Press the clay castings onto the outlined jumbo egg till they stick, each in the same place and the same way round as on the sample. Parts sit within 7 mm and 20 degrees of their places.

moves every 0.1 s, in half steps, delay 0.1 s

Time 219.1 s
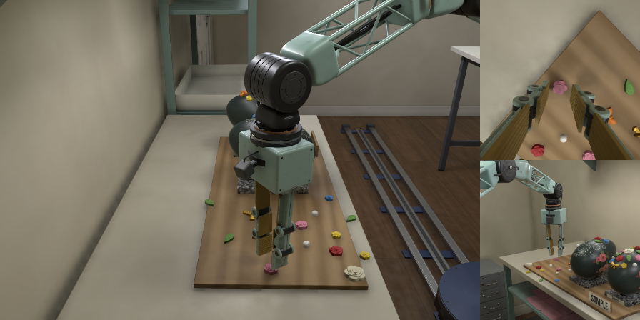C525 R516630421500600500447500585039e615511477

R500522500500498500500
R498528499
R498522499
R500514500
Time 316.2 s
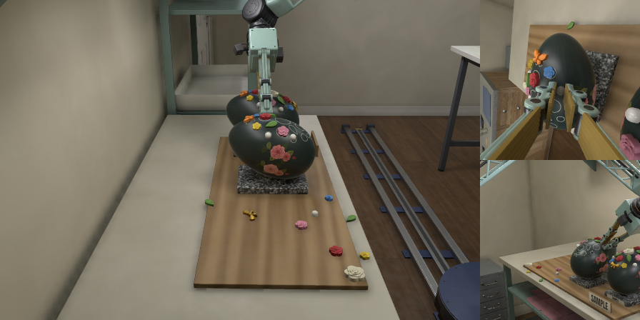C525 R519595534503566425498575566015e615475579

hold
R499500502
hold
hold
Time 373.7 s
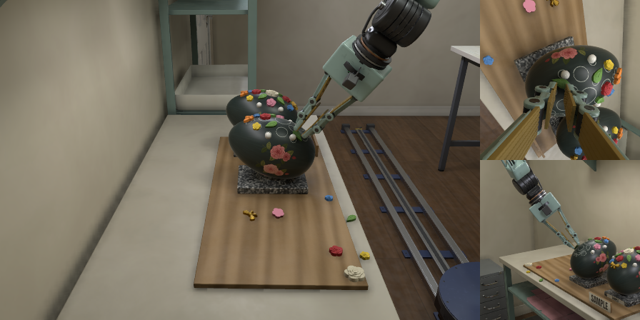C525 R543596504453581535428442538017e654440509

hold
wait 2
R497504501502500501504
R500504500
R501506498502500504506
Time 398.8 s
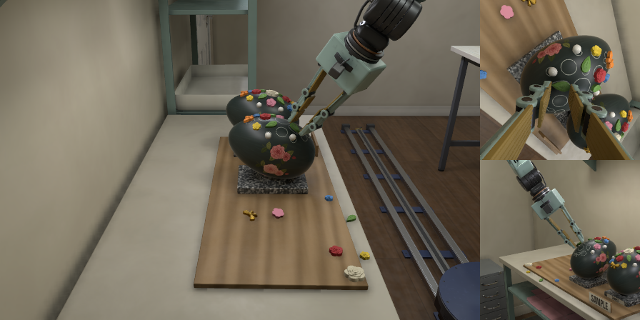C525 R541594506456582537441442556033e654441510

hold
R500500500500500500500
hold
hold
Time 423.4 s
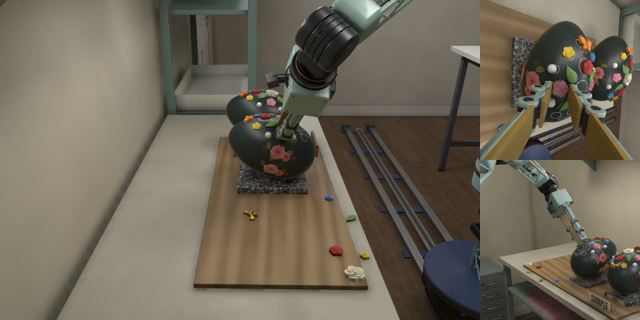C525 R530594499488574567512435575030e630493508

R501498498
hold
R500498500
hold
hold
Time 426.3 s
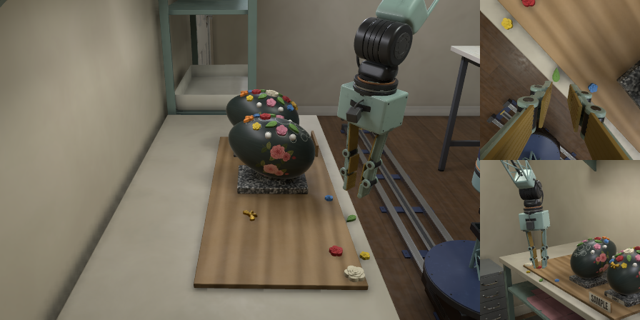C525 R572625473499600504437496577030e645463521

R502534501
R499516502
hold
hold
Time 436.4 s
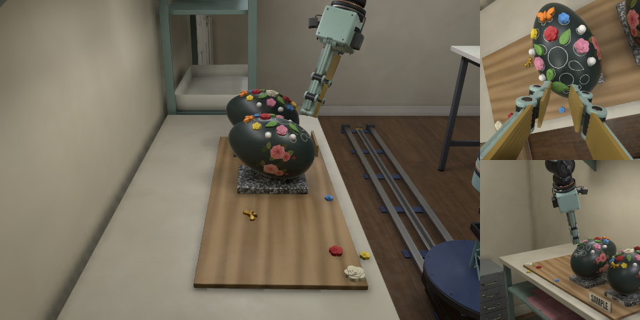C525 R547586517465590474551541576033e661432565

R475516548478544494500
R478524526489528496500
R485522505497512498500
R495514497500504500500
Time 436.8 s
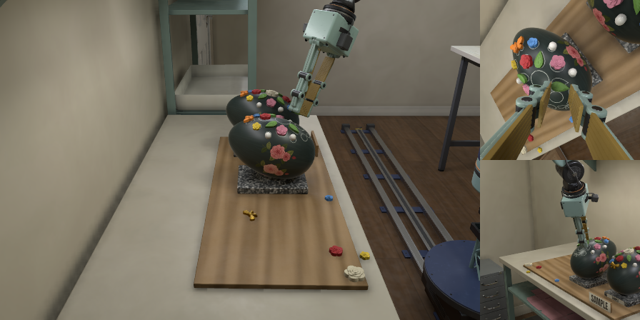C525 R542590523463589472567546558033e657434569

R498506499499502502500
hold
hold
R499504497496500502500
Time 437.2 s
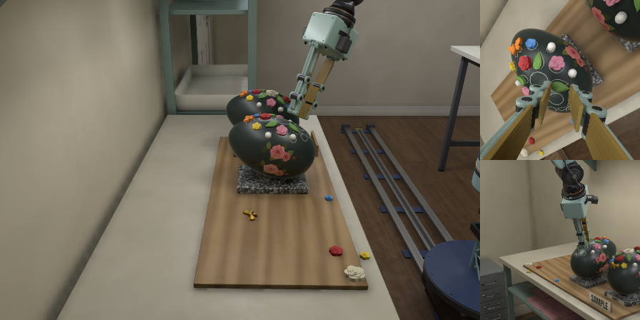C525 R542591523462588472568547557033e656434569

R499506497494500506500
R498506499492500509500
R498506499492500509500
R498506499493498508500
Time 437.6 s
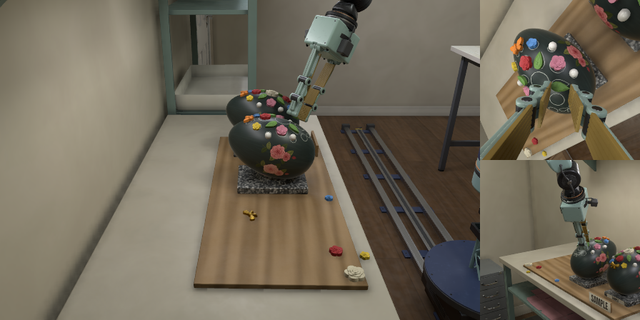C525 R542592523457584468565554554033e656434570

R498508499493498508500
R499508502494500506500
R497506501
hold
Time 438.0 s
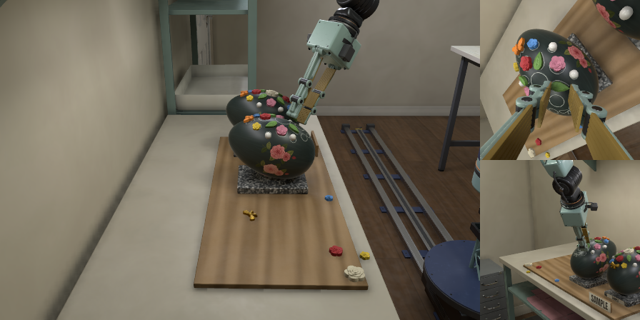C525 R541594523454581465562558552033e655435570

R499502497
R499502497
hold
R500500500500500500510
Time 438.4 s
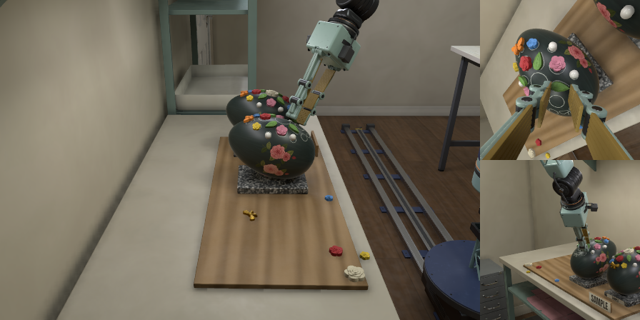C525 R541594523454582465562558552033e654435570

hold
hold
hold
hold
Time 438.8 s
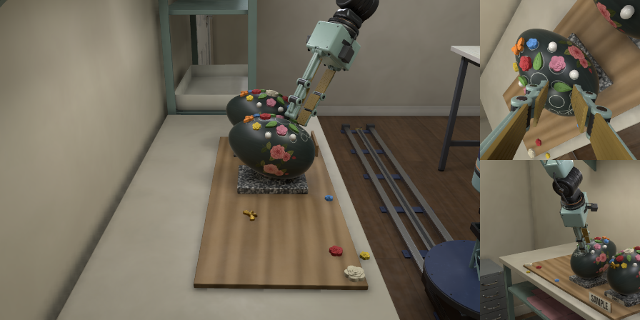C525 R541594523454582465562558552043e655435570

R500500500500500500492
R500500500500500500487
hold
hold
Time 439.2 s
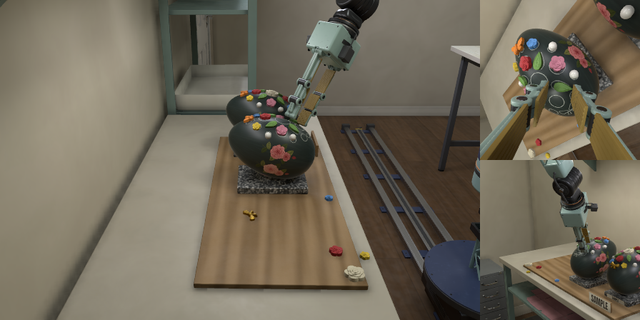C525 R541594523454582465562558552033e655435570

hold
hold
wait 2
R498502499
hold
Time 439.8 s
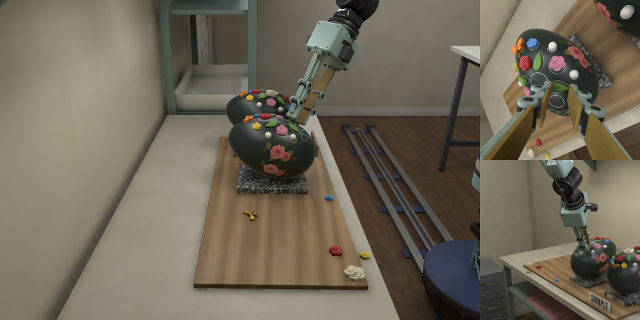C525 R541594523454582465562558552030e654435570

R498504499
hold
hold
hold
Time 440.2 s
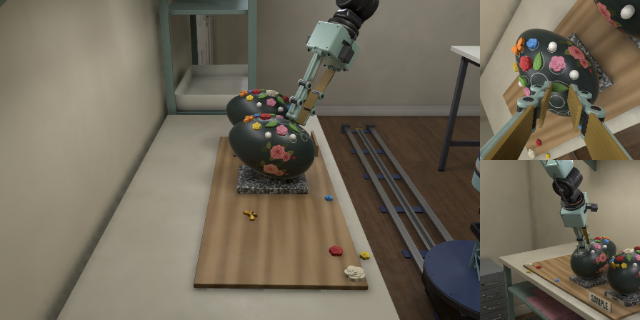C525 R541594523454581465562558552030e654435570

hold
R500504500500500500503
hold
R500506500
hold
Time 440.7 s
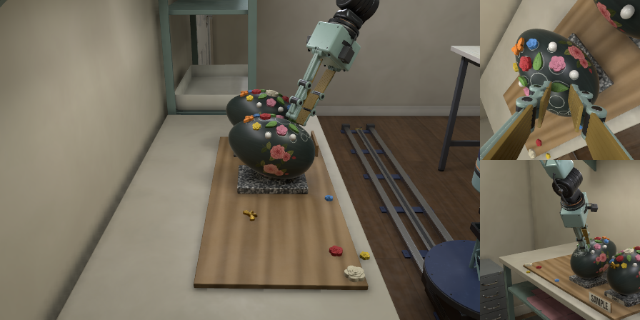C525 R541595523453581465562558552034e654435570

hold
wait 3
R502500501
hold
hold
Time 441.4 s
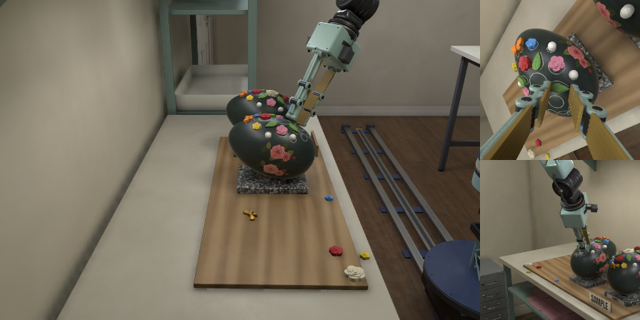C525 R541595523453581465562558552033e654435570

R500498500
R501498503499500502500
hold
R500500500499500502500
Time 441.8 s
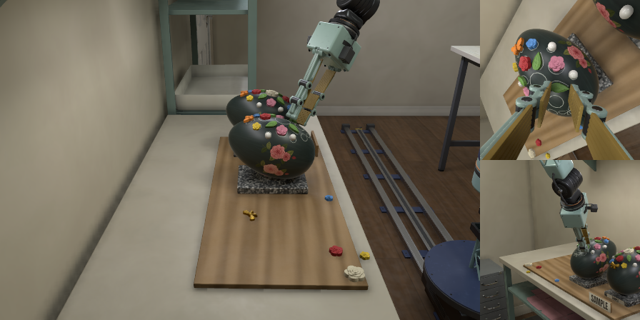C525 R541594523453581465562559552033e655435571

hold
hold
hold
R500498500501500498496
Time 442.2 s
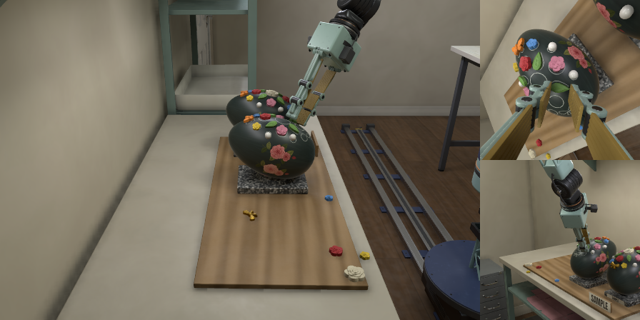C525 R541594523453581464562559552033e655435570

hold
R500498500501500498500
R498496499
R498498499
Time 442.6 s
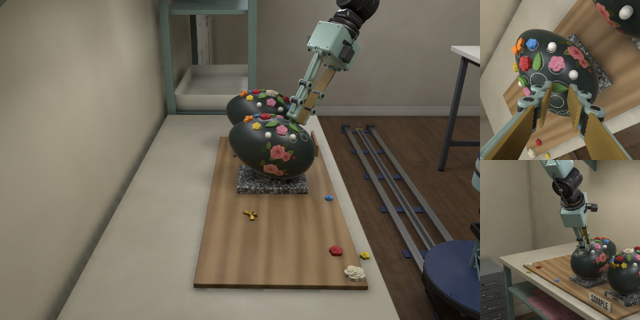C525 R541594523454581465562558552029e655435570

R498500499
R498502499
R498504499
R498504499
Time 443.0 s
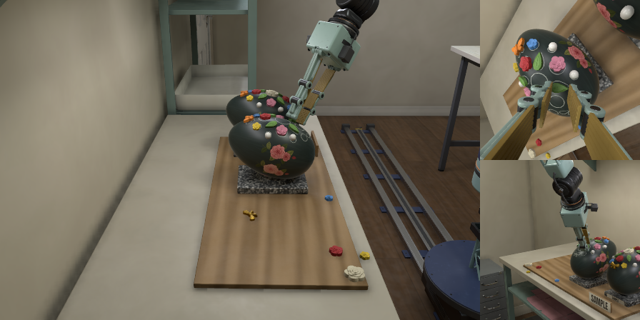C525 R541594523453581465562558552029e654435570

R498504499
hold
R497506498
hold
hold
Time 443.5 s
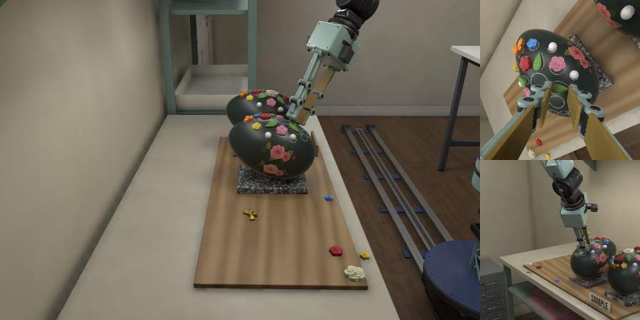C525 R541594523453581465562558552030e654435570

hold
R498506499500500500503
hold
R500508500
R500508500501500498500
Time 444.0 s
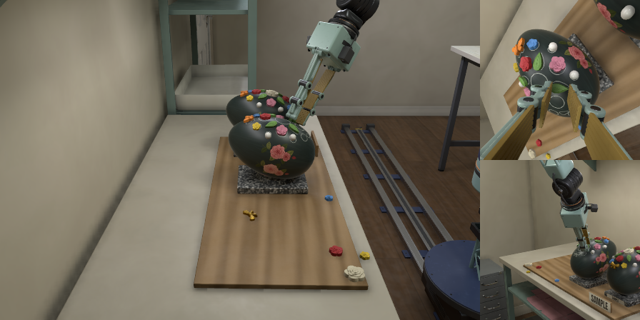C525 R541594523453581465562559552032e654435570

hold
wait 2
R501506498
hold
R502504501
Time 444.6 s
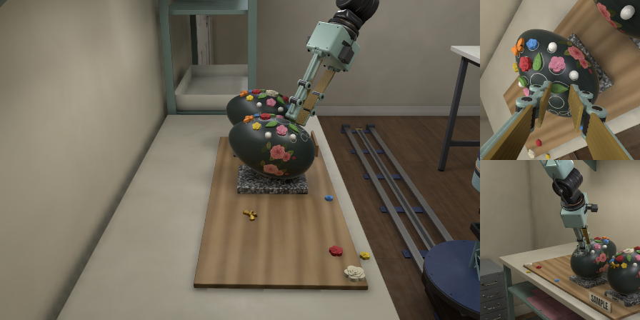C525 R541594523453581465562559552033e654435570

R502502501
R502500501
R502500501500500500500
R502500501499500502500
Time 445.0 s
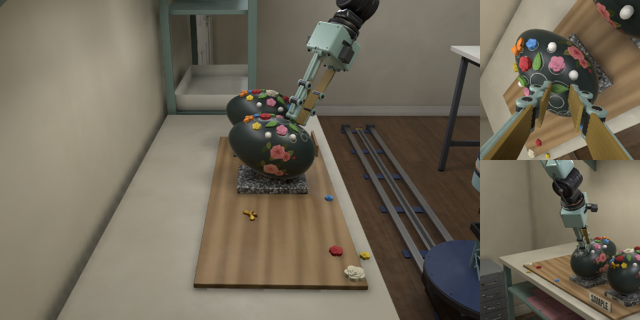C525 R541594523453581465562558552033e654435570

hold
hold
hold
hold
